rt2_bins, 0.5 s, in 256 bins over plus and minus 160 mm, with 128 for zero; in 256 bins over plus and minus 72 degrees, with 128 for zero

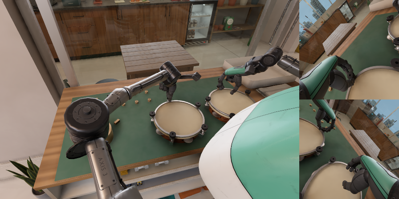R 629 -269 122, -1 0 -100, 90 43 -1, 36, tips 15 21 124, 24 73 126, 7 72 125, -10 40 66, -22 39 60. L 682 -6 84, 0 1 -100, -96 28 0, 17, tips 15 -31 124, 24 -62 125, 6 -63 125, -10 -43 55, -22 -42 51. Base. Camera 112 214 569, 75 -16 -64, -22 -98 -1

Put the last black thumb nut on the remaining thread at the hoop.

0 128 128 128 128 128 128 159 128 128 128 128 128 128 128 128 128 128 128 128 128 128 128 128 129 129 127 128 41 251 128 126 127 128 129 128 128 129 127 128 128 128 128 128 128 128 128 128
